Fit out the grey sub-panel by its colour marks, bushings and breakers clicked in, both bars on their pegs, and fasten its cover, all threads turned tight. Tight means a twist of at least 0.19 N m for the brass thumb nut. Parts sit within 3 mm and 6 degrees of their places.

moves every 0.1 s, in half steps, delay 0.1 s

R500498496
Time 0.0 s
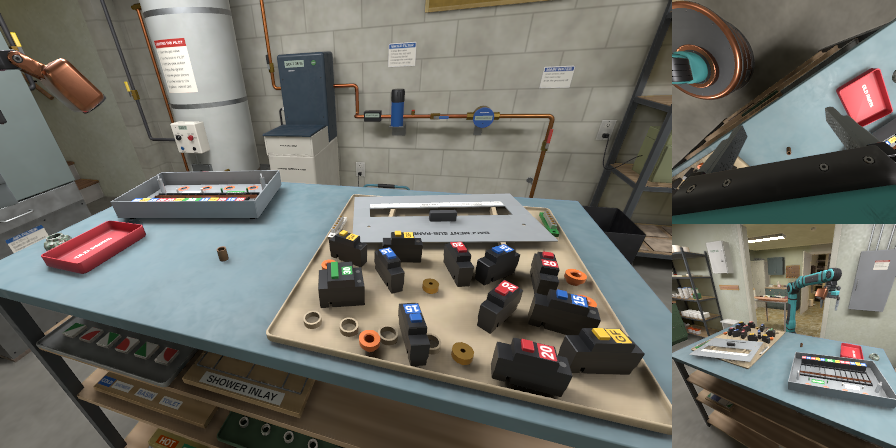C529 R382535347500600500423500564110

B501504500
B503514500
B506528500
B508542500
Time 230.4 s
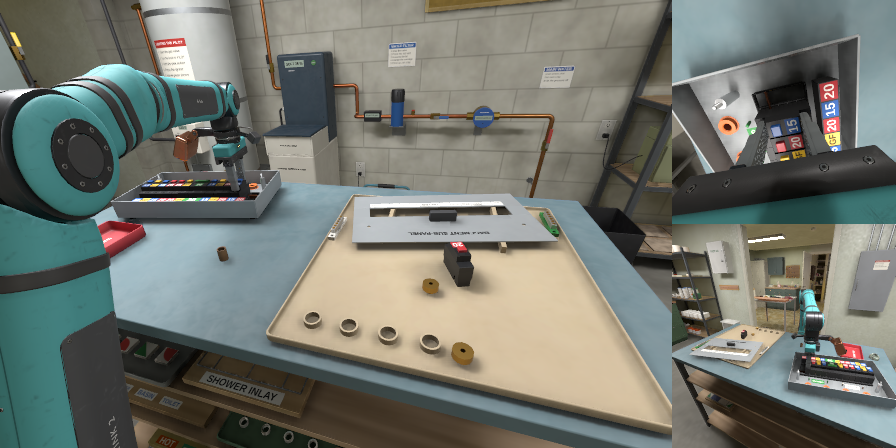C529 R425580458500600501487501401044

R500548500
R500544498
R500528498
R500512498
R500500498
R500492498
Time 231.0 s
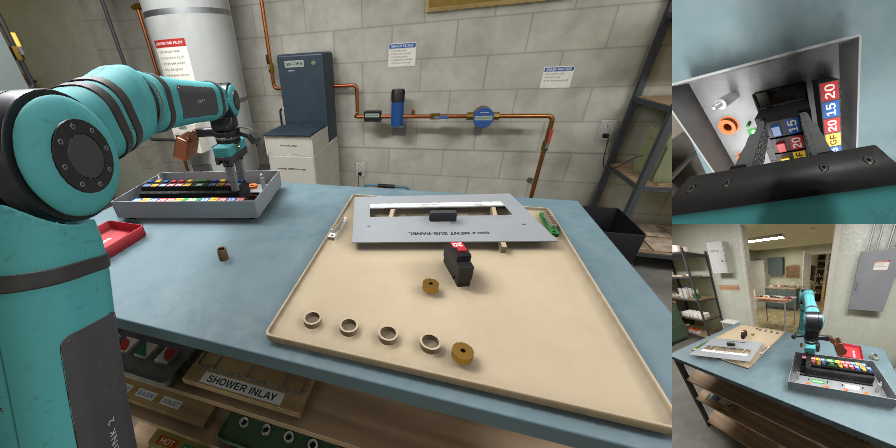C529 R425580459500600500487500401044

R500490498
hold
hold
R500490496500500500510
R500490496498500500509
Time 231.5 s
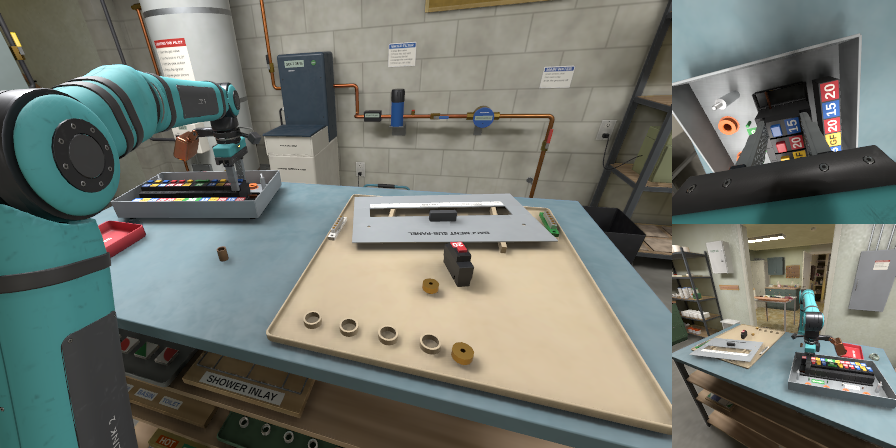C529 R425580459500600500487500401044

hold
hold
R502494498
R502474496
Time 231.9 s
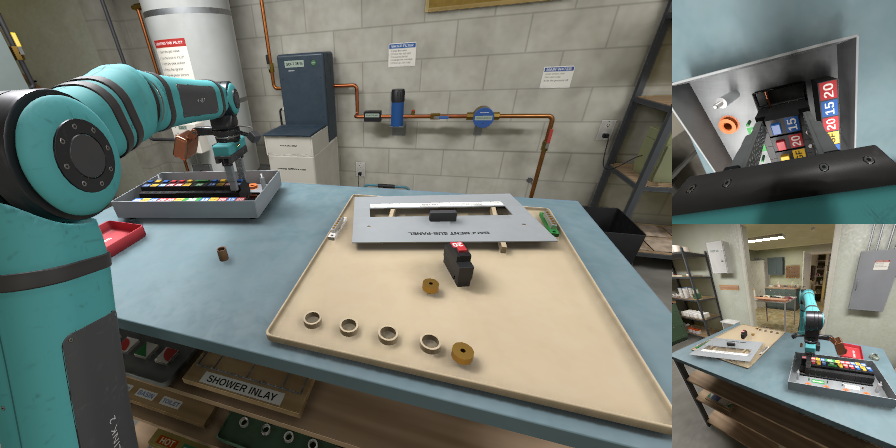C529 R425579459500600499487499401053

R507454491
R532444473
R560448451
R589462431
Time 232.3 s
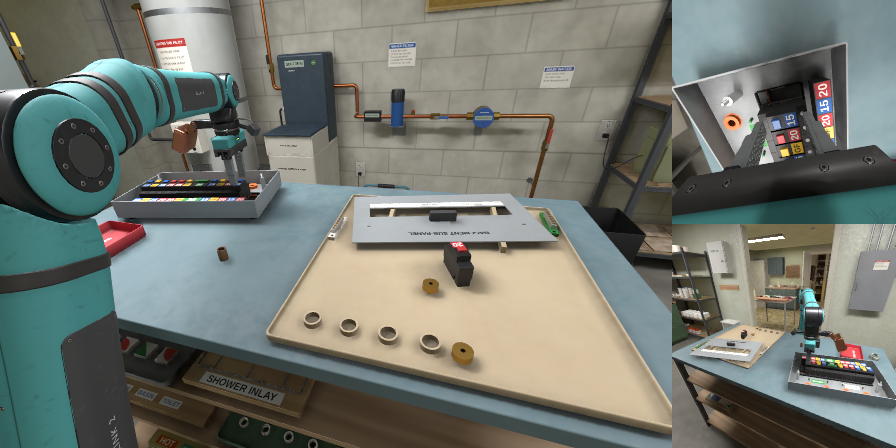C529 R427574458500600499487499401053

R602476420502498500500
R608490415
R610494415500498500500
R610498415
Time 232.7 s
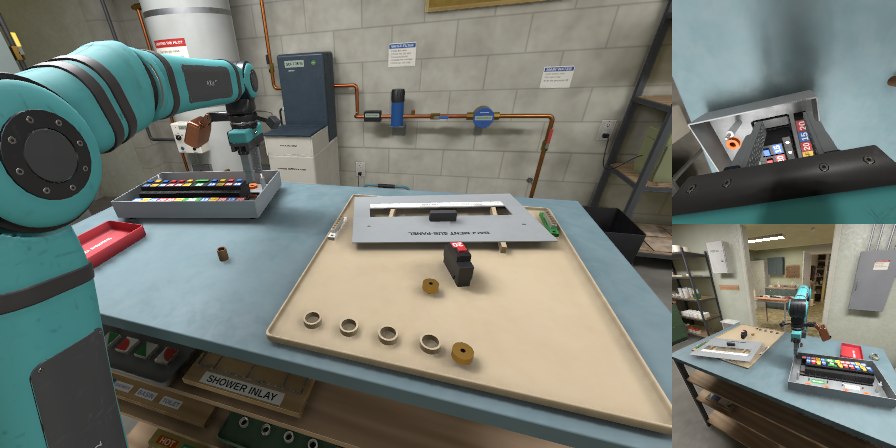C529 R444569445500600500488500401053

R610498415500498500500
R609498413500496500500
R609496413500496498500
R610496415500496498500
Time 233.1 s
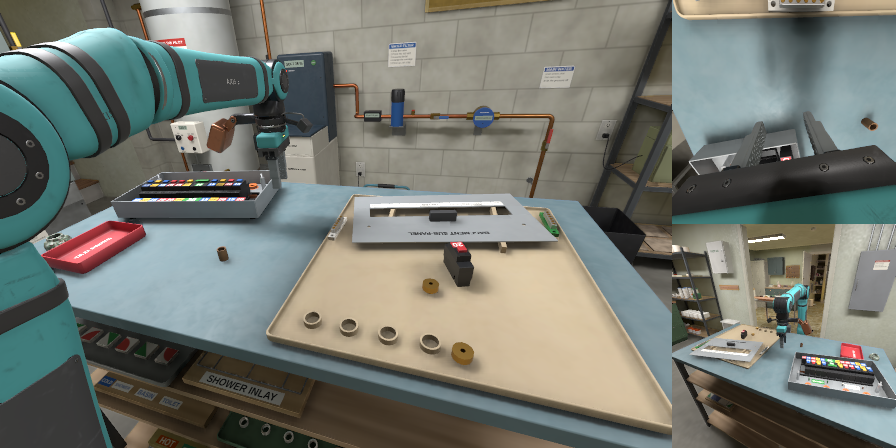C529 R463569430499600500489500401053

R610496415500496498500
R610498415498494498500
R610498415498494498500
R610498415498494498500
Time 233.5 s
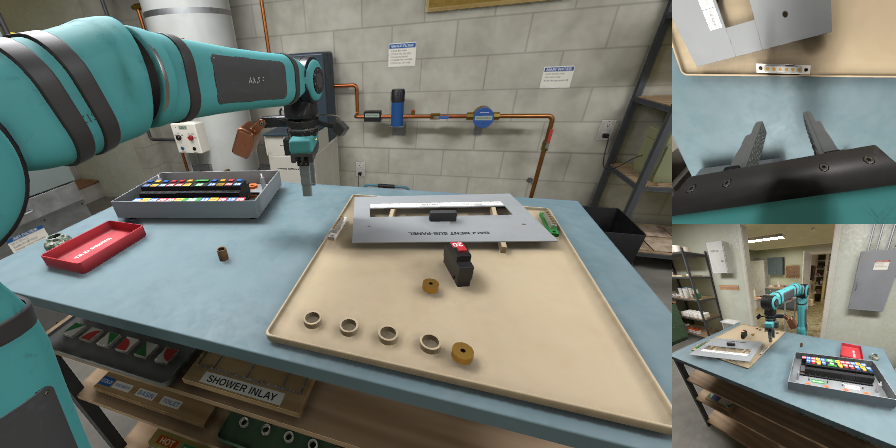C529 R483569415499600500492500400053

R609498413500496500500
R610498415500496500500
R610496415500496498500
R610498415500494498500
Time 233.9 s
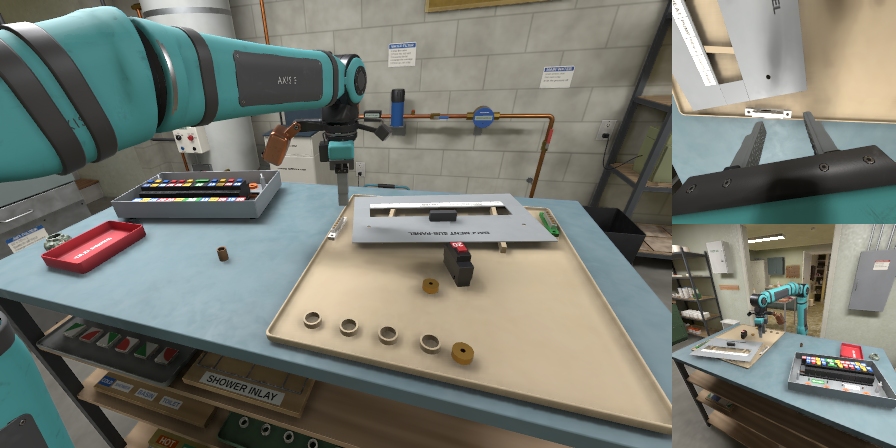C529 R503569401499600500496500400053

R610498415
R610498415498496498500
R610498415498498498500
R610500415498498498500
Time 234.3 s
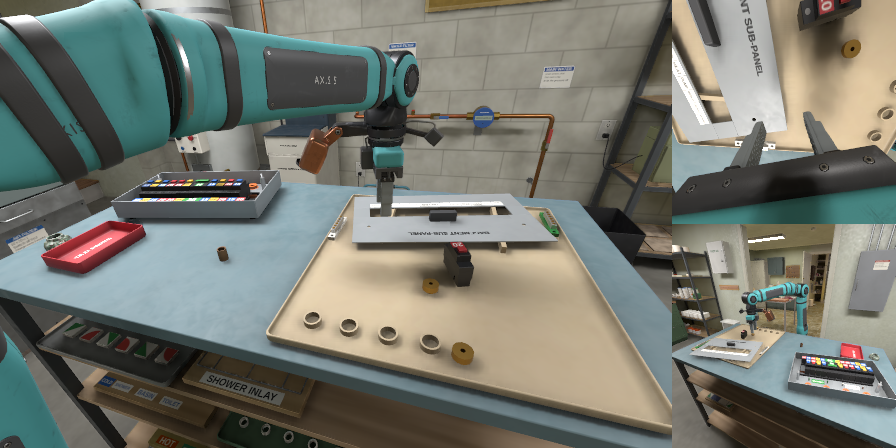C529 R522569386499600501499501400053

R610502415
R604508421498498498500
R593514428
R566522449
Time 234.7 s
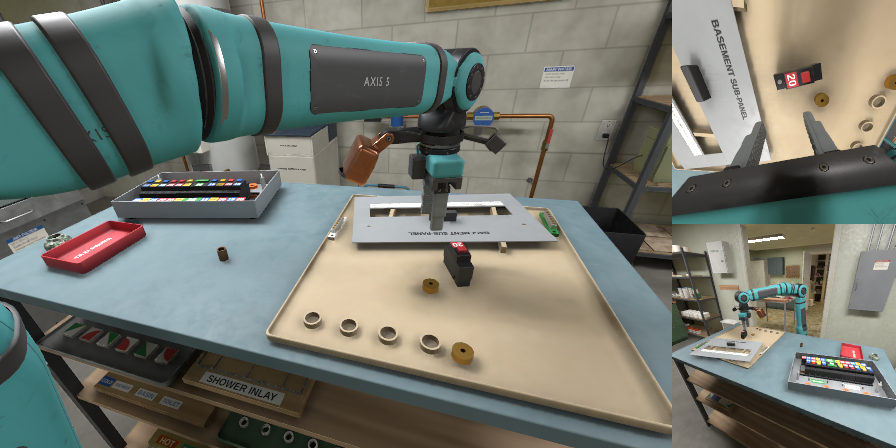C529 R542569371499600500500500400053

R542524469
R517516487
R506506496
R500498498500500500500
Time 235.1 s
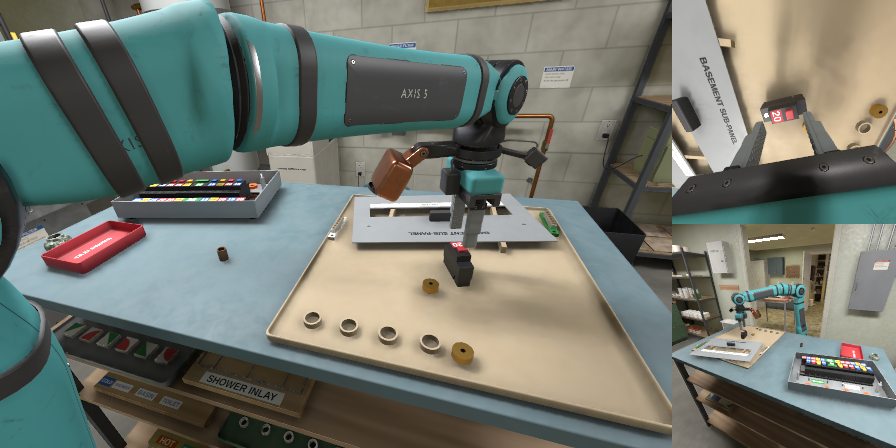C529 R551574364500600500500500400053

hold
R498498500
hold
hold
R496498500
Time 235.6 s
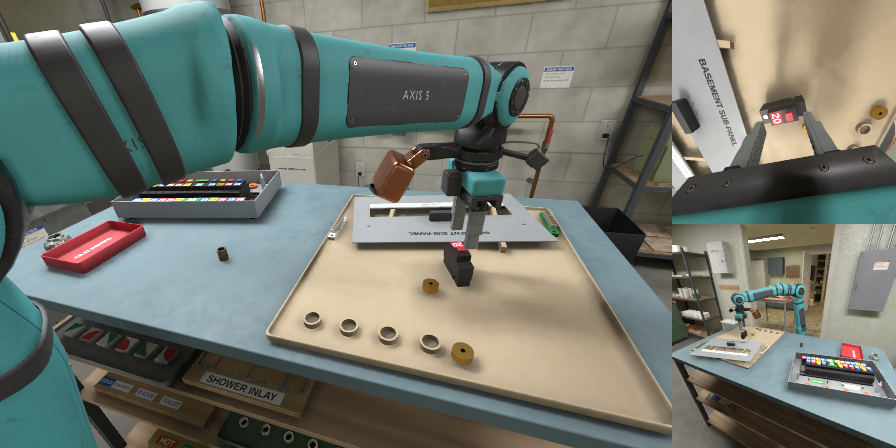C529 R551574364500600500500500400053

R496498502
hold
R496498500
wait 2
R498498500
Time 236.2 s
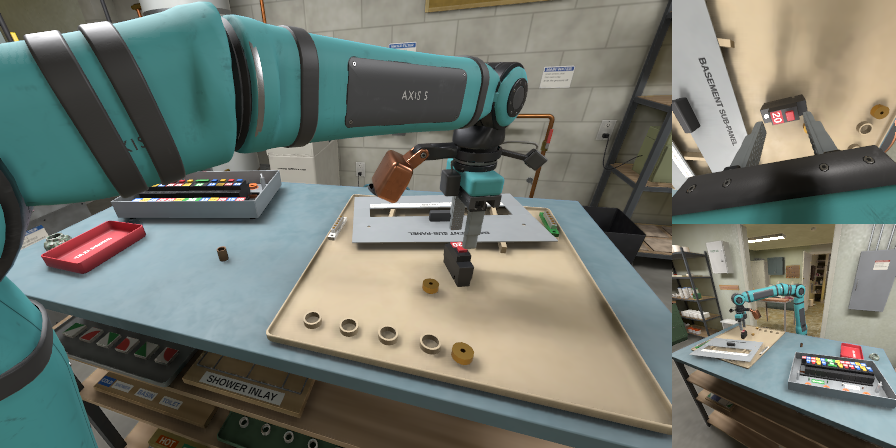C529 R551574364500600500500500400053

R498506500
R498524498
R498540496
R498546498
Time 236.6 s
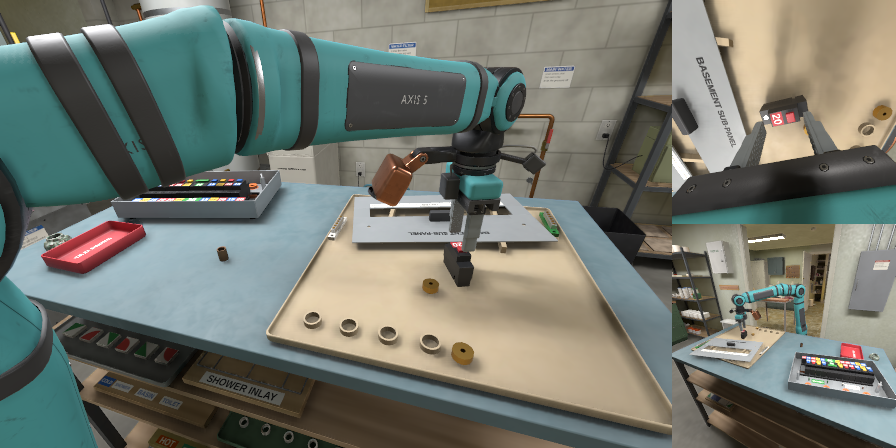C529 R551577364500600500500500400053

R498536498
R498520500
R498506498
hold
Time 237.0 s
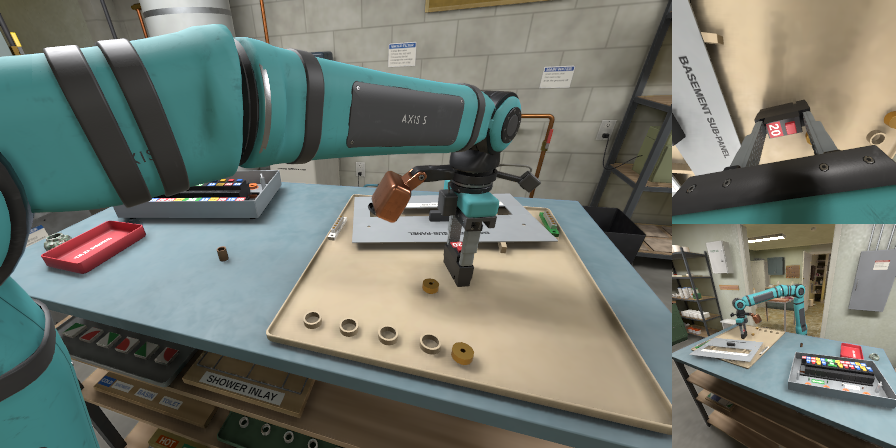C529 R551583364500600500500500400053

R498498498500498500460
R498496500500498500460
R498498500500500500460
R498498500500500500490
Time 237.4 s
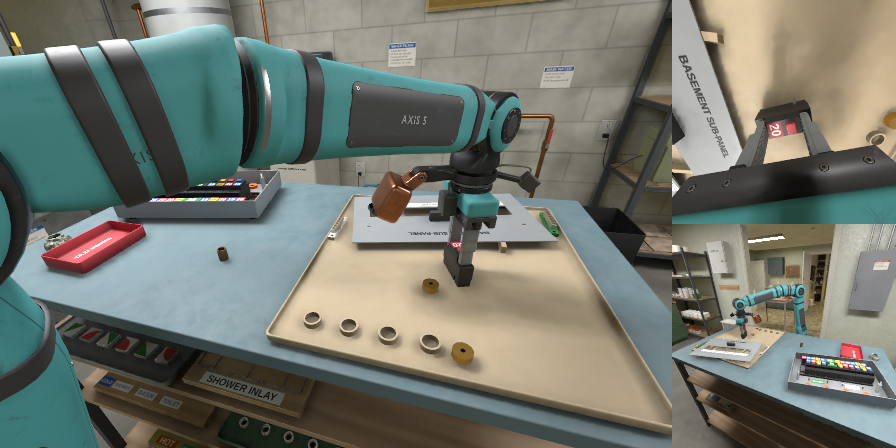C529 R551583364500600500501500400044

R498498498500500500490
R498498498500500500490
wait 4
R498476500
R498452500
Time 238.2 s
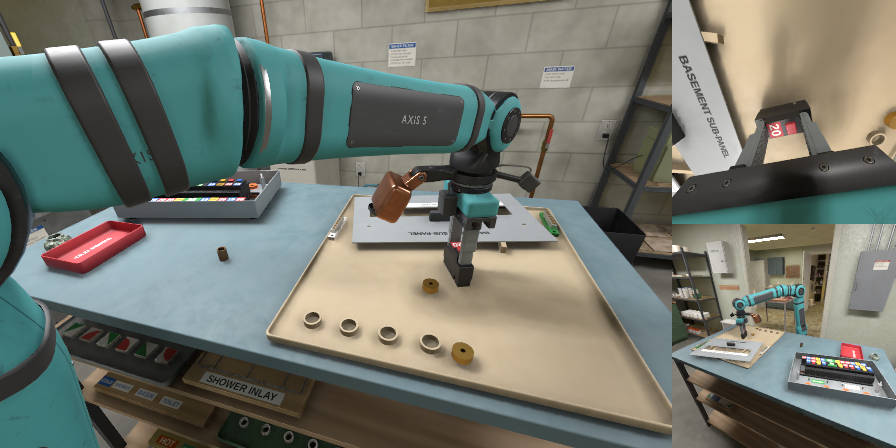C529 R551583364500600500501500400044

R496428500
R494418500502504498500
R487418507502512498500
R479424516500522500500
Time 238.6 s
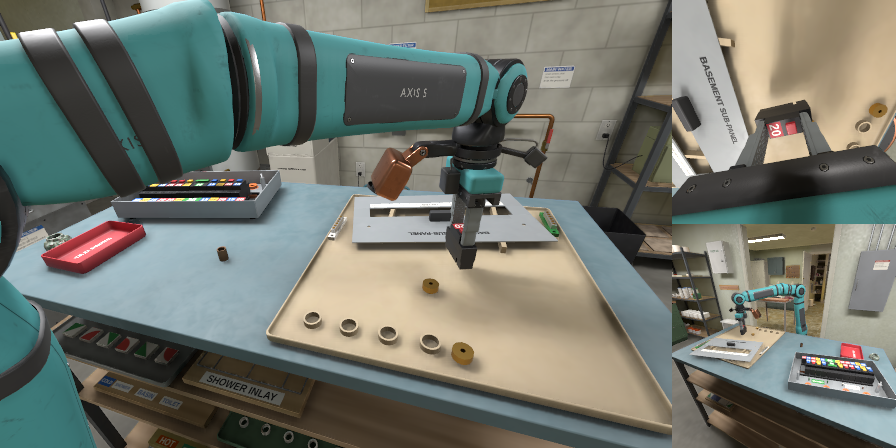C529 R551571364500600500500500400044

R466436525500534500500
R459446533500540500500
R449458538500544500500
R443470541500544500500
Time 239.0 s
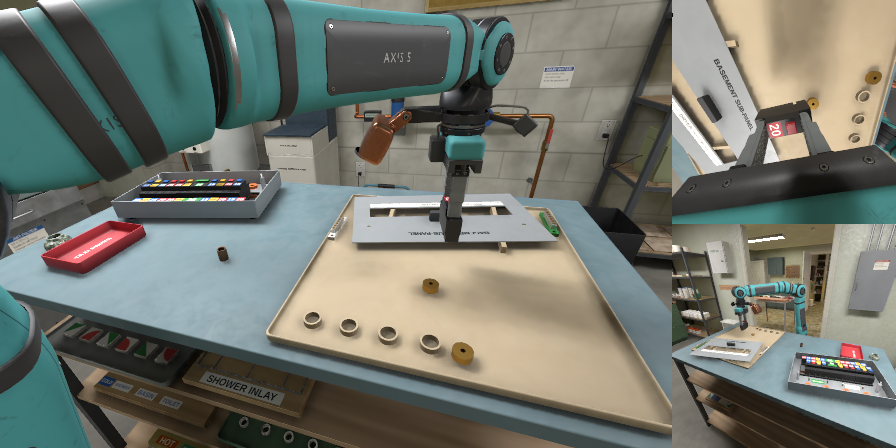C529 R545560369500600500479500402044

R441484545500546500500
R439490545502546500500
R439494545502546500500
R439496545502544500500
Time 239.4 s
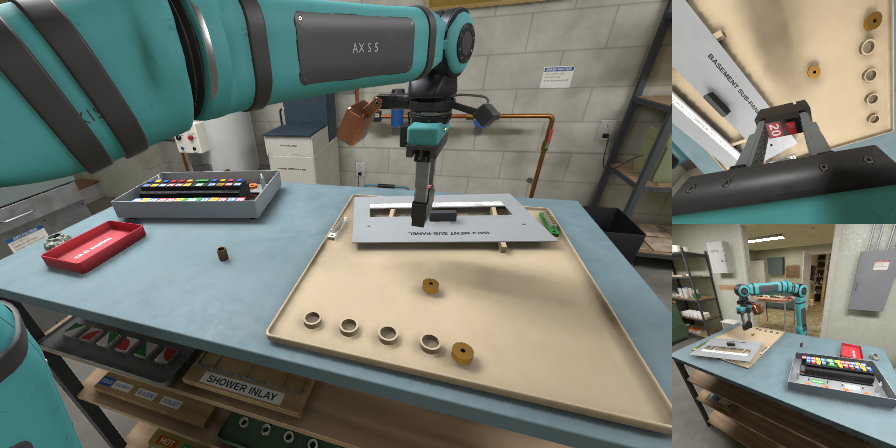C529 R535557377500600499452500412044

R440498547500544500500
R440498547500544500500
R439498545500546500500
R439496545502546500500
